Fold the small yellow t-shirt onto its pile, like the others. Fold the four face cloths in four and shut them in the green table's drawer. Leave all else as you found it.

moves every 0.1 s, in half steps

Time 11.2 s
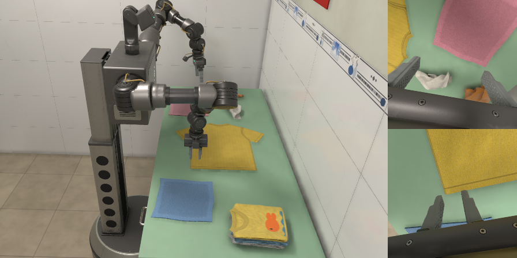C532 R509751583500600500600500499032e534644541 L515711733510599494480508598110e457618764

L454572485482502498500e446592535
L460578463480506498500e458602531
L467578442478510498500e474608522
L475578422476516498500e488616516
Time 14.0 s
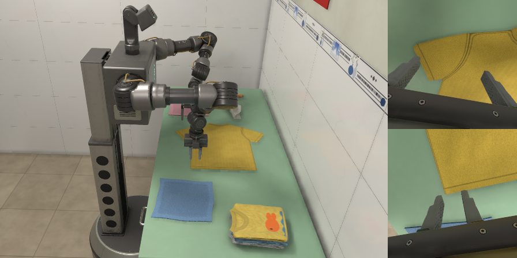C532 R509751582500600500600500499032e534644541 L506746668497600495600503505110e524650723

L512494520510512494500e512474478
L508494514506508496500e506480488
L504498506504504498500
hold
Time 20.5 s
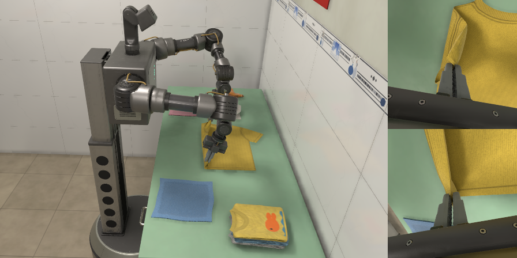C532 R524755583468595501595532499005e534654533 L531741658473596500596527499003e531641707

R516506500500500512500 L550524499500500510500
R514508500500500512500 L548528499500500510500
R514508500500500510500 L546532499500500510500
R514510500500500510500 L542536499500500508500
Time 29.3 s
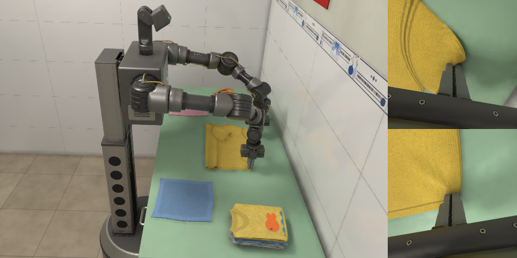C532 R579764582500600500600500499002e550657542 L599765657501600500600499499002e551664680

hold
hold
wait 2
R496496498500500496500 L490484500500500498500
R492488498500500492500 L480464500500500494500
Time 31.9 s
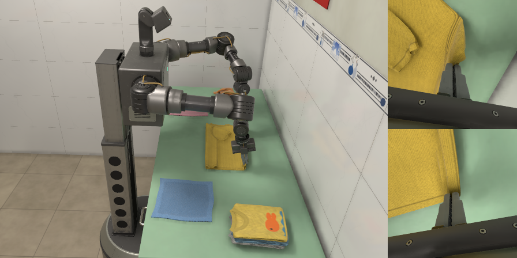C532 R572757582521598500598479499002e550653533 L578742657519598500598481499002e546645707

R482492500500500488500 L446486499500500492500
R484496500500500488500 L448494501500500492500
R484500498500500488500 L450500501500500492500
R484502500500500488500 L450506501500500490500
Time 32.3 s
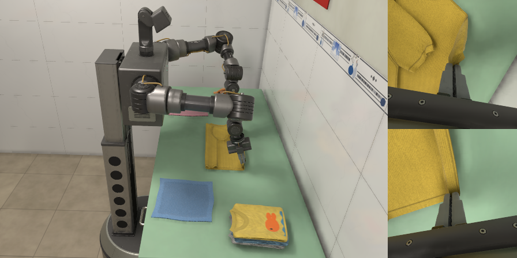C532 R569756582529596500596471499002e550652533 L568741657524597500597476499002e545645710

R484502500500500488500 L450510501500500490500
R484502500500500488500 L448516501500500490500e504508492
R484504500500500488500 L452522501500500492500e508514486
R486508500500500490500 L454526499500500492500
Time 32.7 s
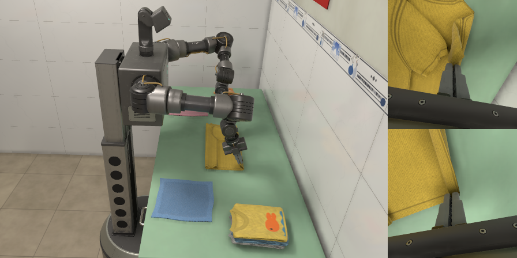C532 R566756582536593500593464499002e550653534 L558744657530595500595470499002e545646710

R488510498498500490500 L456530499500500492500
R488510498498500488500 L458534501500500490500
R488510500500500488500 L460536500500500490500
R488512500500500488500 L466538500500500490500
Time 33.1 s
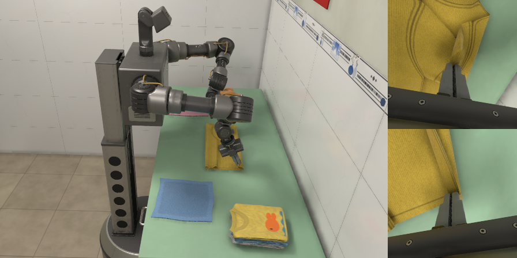C532 R563758582543590500590457499002e550656536 L551751657536593499593464499002e547653706

R490512500500500488500 L468542498500500490500
R492514500500500488500 L472546500502500492500
R492512500500500490500e500526506 L476542500502500492500
R494508500500500494500e500522498 L486528500500500494500
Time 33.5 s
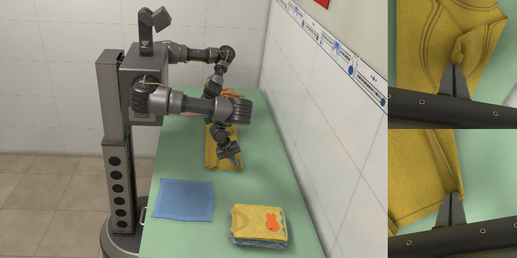C532 R562761582549587500587451499002e550660539 L546759657541591500591459499002e548662701

R498502500500500496500
R500500500
hold
hold
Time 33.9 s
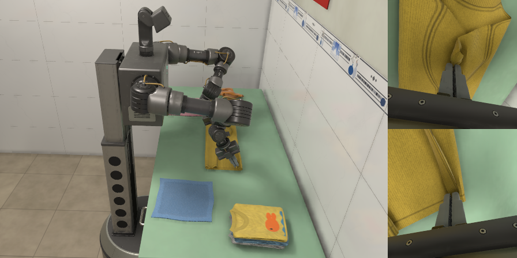C532 R562761582550587500587450499002e550662539 L545760657542591499591458499002e548664700

R502498500500500500510 L504498500500500500510
R506496500500500500519 L508496500500500500523
R510496500 L512494500
R510496500500500500515 L512494500500500500529
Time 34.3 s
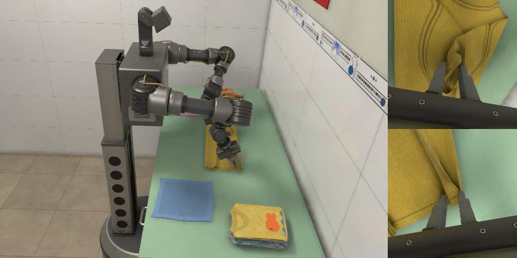C532 R563760582550587499587450499028e550661539 L547759657542591499591458499031e547664701

R508496500 L512494500
R508496500 L512494500
hold
R500498500
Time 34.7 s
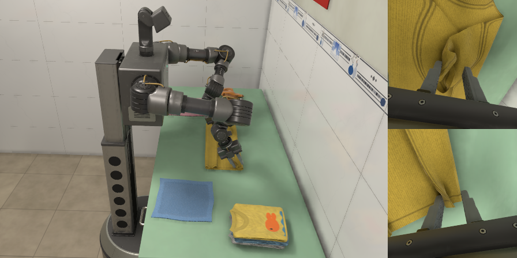C532 R564760582550587500587450499032e550661538 L549758657542591499591458499038e547663703

R488498500500500502500 L486500500500500504500
R474498500500500504500 L472498500500500506500
R466498500500500506500 L462498500500500508500
R464498498500500506500 L462498500500500508500
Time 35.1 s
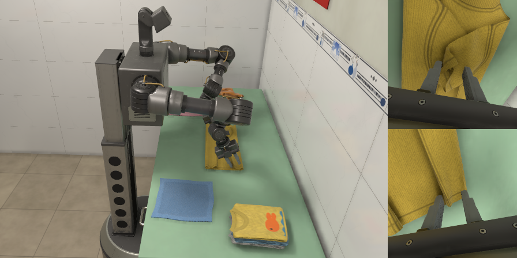C532 R560760582548588500588452499032e550661539 L545758657539592499592461499038e548662702

R464500500500500506500 L464498500500500510500
R464500500 L462498500500500510500e504492482
R464500500500500506500 L462498500500500510500
R466498498500500508500 L464496500500500510500
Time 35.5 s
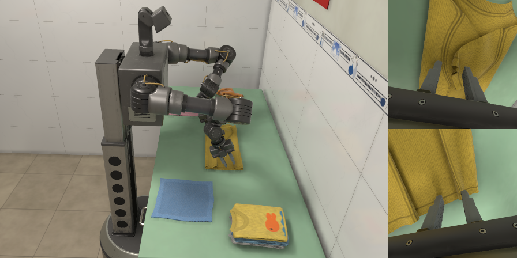C532 R553760582545589500589455499032e550661541 L537757657533594499594467499038e548661699

R478486498500500516500 L472486500502500514500
R494474500500500526500 L480474498500500520497
R506464500500500532500 L486466498500500524500
R506462500500500534500 L486464498500500524500
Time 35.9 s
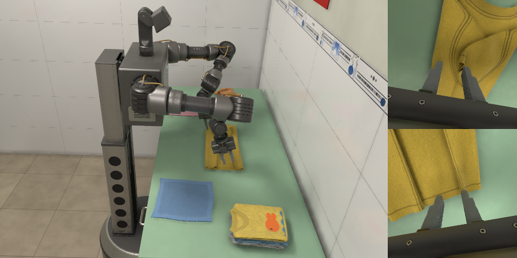C532 R552755582529596500596471499032e550656536 L533753657520598500598480499035e548657701

R504462502500500534500 L486464500500500524500
R504462500500500536500 L486464500500500524500
R506462500500500536500 L488464500500500524500
R506462500500500534500 L488468500500500524500
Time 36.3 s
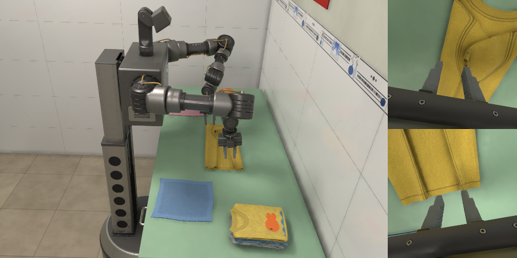C532 R553747582507600500600493499032e549649530 L530746657505600500600495499035e547649706

R504476500500500522500 L492478500
R500490500 L496490500500500508500
L498498500
hold
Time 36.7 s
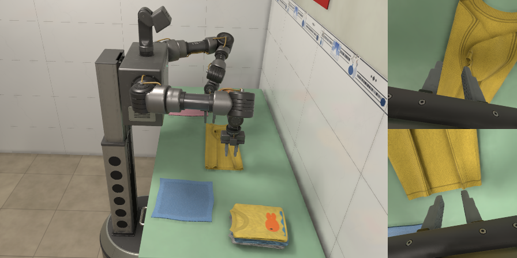C532 R553745582500600500600500499032e549647529 L529744657500600500600500499035e546646708

hold
R500500500 B498500495
B493500481
B487500462
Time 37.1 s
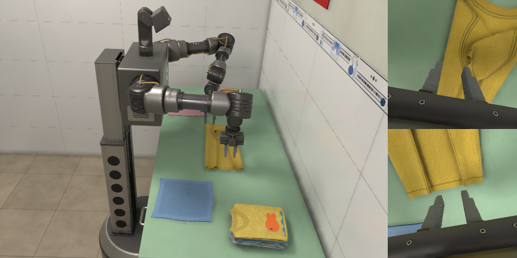C532 R552746581500600500600500498032e546647527 L530744656500600500600500497035e547647706

R496498496 L498498496 B482501447
B481501445
R497498494 B484501454
B490500473
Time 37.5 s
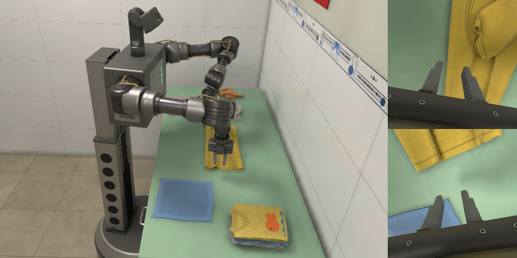C532 R537745562500600500598500482032e526647513 L527744641500600501598500482035e552647690

R505500505
R506502509 L504504507498500500500
L503502504
hold
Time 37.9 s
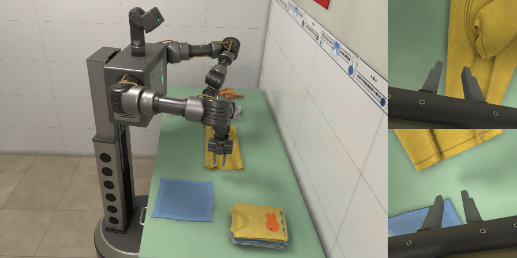C532 R537745564500600500598500481032e523647512 L528744641500600500598500481035e553647689

hold
L498498498
hold
hold
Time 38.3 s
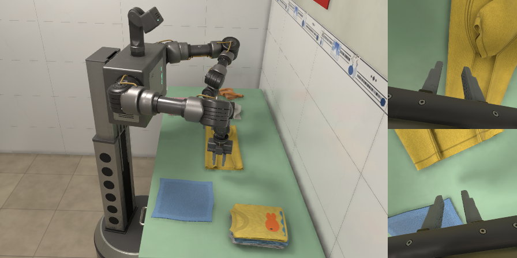C532 R537745563500600500598500481032e524647512 L527744641500600500598500481035e552647689

R518502511500516500500 L500502480501512496500
R536502517500532500500 L496500456503526493500
R547504523500542500500 L494502440504534491500
R550504525500544500503 L496502440504534489500
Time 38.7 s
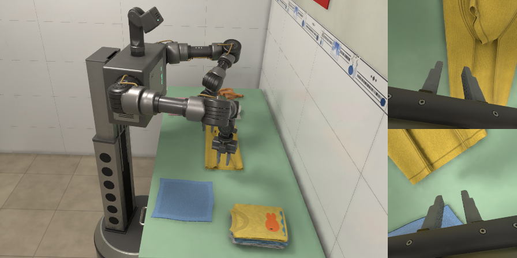C532 R543746566500600500593500462032e525648515 L527744633504600501594496466035e554647679

R550506527500544500500 L497502442504534489500
R550504527500544500500 L497502442502536489500
R550504527500544500500 L497502442504536489500e493494414
R550502525500544500500 L497502442504534489500e489484412
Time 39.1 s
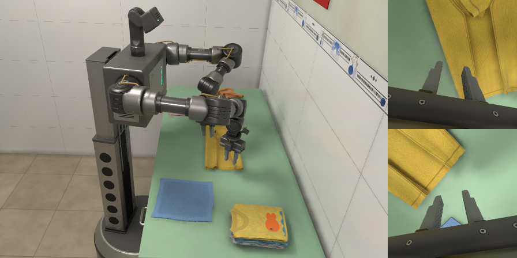C532 R553747572499600500578501437035e527651522 L526745622512599502583491445035e553647663

R550504525500544498500 L497502442504534489500e485484413
R549504523500544498500 L497502442504534489500
R550504527500544498500 L495502442504536489500
R548504527500542500500 L497502444504536491500e478488427
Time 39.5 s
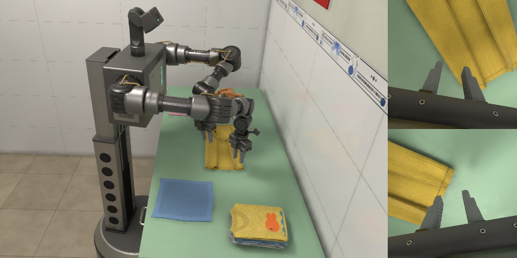C532 R563747576500600500556500417035e528654531 L526745611519598501568488427035e550645647

R530510521500538500500 L500510447505536493500e477494435
R513514516500534500500 L504518448507538495500
R500518512500532498500 L506522448509540494500
R498518513500532498500 L508522447509542494500
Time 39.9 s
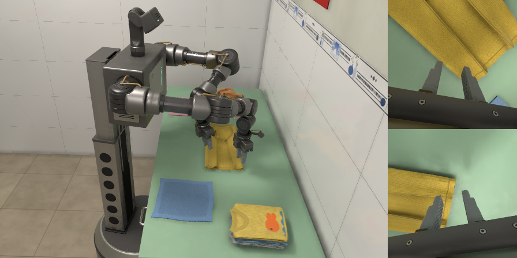C532 R565750579500600500536500407035e529657537 L527748601523597501547490412035e547645636

R498518513500532500500 L507522450509542494500
R499518515500532500500e501510518 L507524450509540496500
R498518513500530500500e501504516 L507524450511540494500
R498518513500530500500e501508516 L507524450511540494500
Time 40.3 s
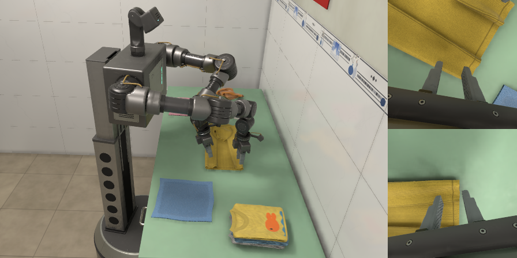C532 R565754582500600500516500401035e529660539 L528753592527596501521495402035e543649627

R498518513500532500500e499514515 L504522448511542494500e478526459
R498516513500530500500 L507520452509538496500
R500512508500520500500 L504514469506526497500
hold
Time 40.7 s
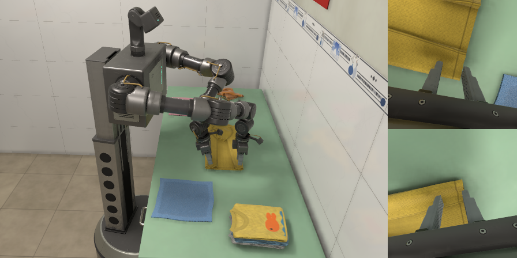C532 R565757584499600500500500400035e529662542 L529757584529596500500500400035e539653621

L500500498
hold
hold
R500506500 L500508500
R500514500 L502514502e503524507
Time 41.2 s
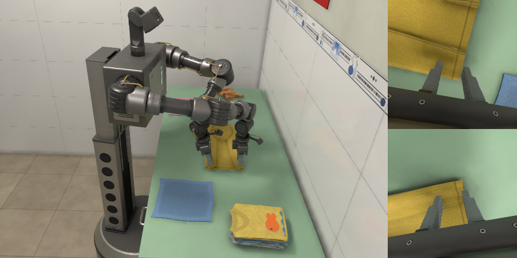C532 R565757584500600500500500400035e529663542 L529757584529596500500500400035e539653621

R500522502 L502520502e506530511
R500522502 L502520502e507534513
R500522502 L502520502
R498522502 L500520502
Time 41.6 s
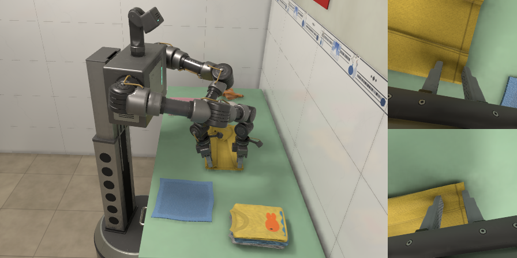C532 R565762584499600500500500400035e528666543 L529761584529596500500500400035e540659622

R498522502 L502518502
R498520502 L500518502
R500514500 L500512502
R500506500500500500494 L500506502500500500494
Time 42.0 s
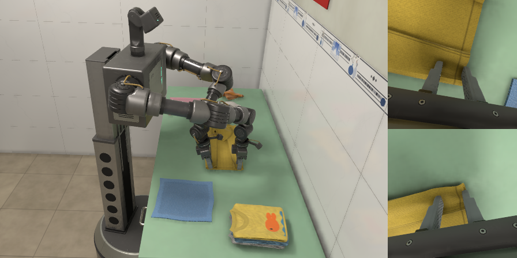C532 R565764584500600500500500400035e528668544 L529763584529596500500500400035e539661623

R500506502 L501506504
R501506506500500500490 L501504506500500500490
R500506508 L502504510500500500490
R500506508500500500492 L502504510500500500490
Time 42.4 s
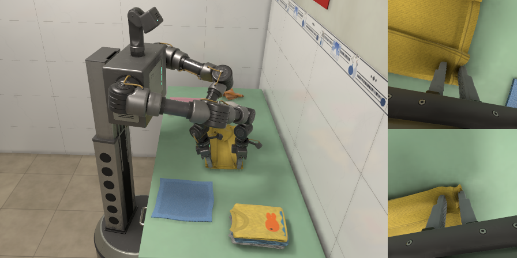C532 R565764585500600500500500400016e528668545 L529763585530595499500499400016e540661623

R500506508 L502504510
R500506508500500500494 L502506510502500502493
R500506510 L502506510
R500506510 L502504510
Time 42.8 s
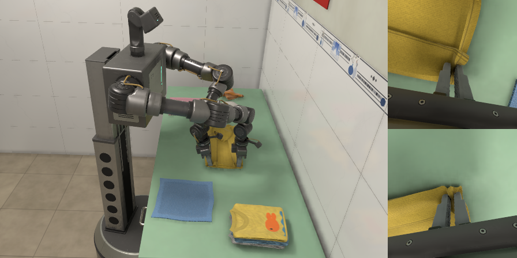C532 R565764587501600500500500400009e528668546 L529763587529596500500500400009e540661624

R500506510 L502504510
R500506508 L502504512
R499506506
hold
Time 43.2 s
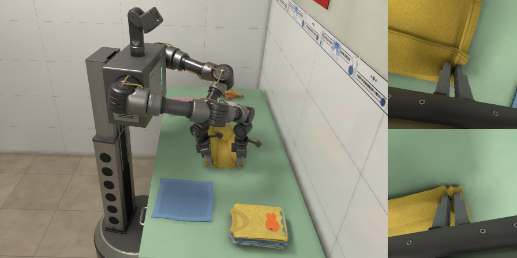C532 R565764588501600500500500400009e528668548 L530763588529596500500500400009e541661625

hold
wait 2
R499492506500504502500 L500492512500504500500
R500480512500508502500 L502478522500508500500
R501468516500510500495 L503466528500512500500
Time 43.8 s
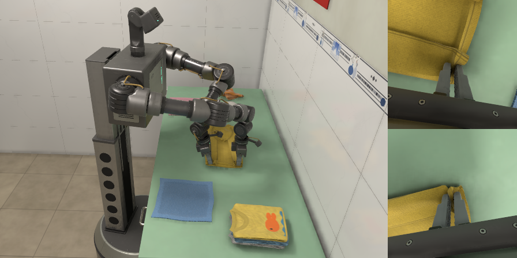C532 R565763589500600500497500400008e528667548 L530762590529596499497500400009e542660627

R501462516500512500500 L504462530500512500500
R501458518500514500500 L503460536500514500500
R502456522500518500500e501468514 L504458544500518500500
R503456526500520500500e502460520 L508456549500520500495
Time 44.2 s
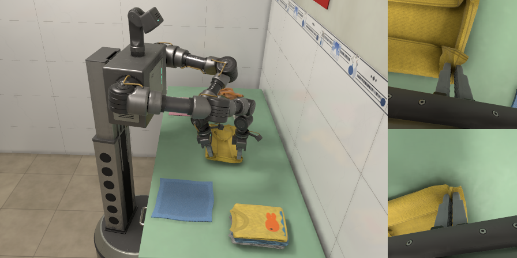C532 R565755592500600500488500401004e529663550 L530754596529596496488500401008e546653633

R503454528500522500500e502460522 L510454553500522500500
R501456528500522500500e500462522 L508454553500520500500
R501454528500522500500e501462526 L508454553502520500500
R503456526500520500500 L508456551502520500500
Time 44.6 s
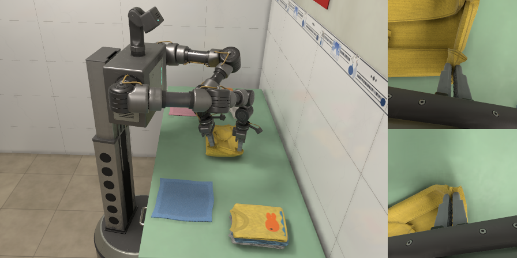C532 R566746597500600500474500403004e529655554 L532746606528596492475500403006e550644645

R503458524500520500500 L508460549502520500500
R501472516500514500500 L504474534500514500500
L503488514
R500498500
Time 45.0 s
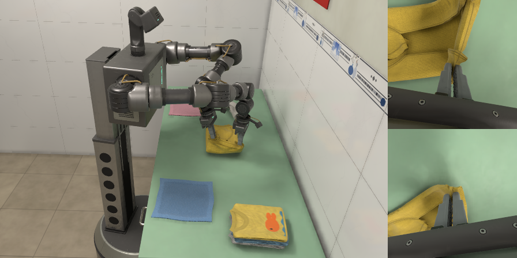C532 R566741601500600500465500406004e529652557 L533740613528595490465500406006e551639653

hold
hold
hold
hold
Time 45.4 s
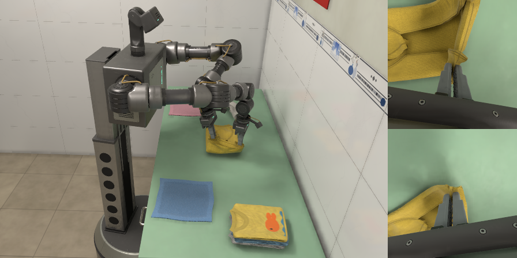C532 R566741601500600500465500406004e529652557 L533740613528596490466500406006e551639653

L498500502
hold
hold
hold
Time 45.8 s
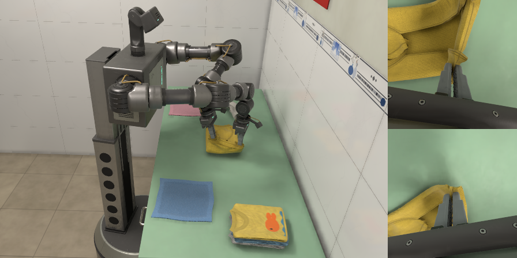C532 R566741601500600500465500406004e529652557 L533740613528596490466500406006e551639653

B500500501
B500500509
B500500524
R500500502 L500500502 B500500542
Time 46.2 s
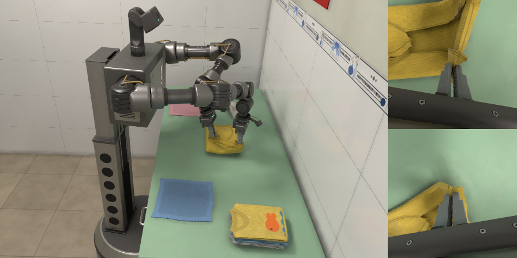C532 R567741606500600500469500405004e530652560 L533740617528596491470500405006e550639657

R499500506 B500500557
R499500508 B500500566
L498500504 B500500570
B500500569
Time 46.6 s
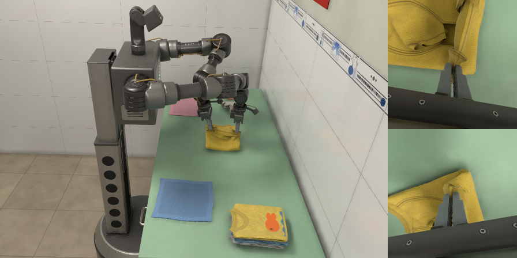C532 R566741630500600500485500401004e537652579 L531740635529596496486500401006e540639678

B500500561
B500500551
B501500534
B501500517
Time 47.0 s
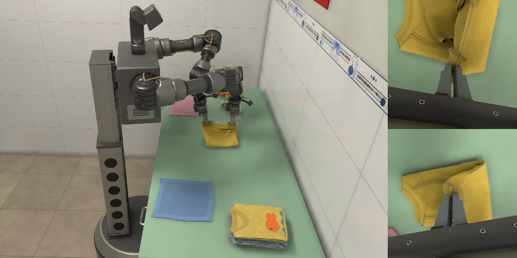C532 R561741651500600500501500400004e541652596 L526740651530595500501500400006e529639694

R503500494 L501500496
L501500494
R501498496 L501500496
hold
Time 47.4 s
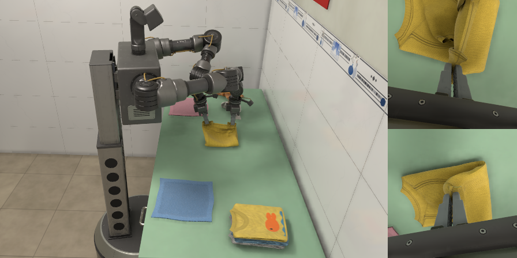C532 R561741650500600500501500400004e541652596 L526740650530596501501500400006e529639694

hold
hold
hold
hold
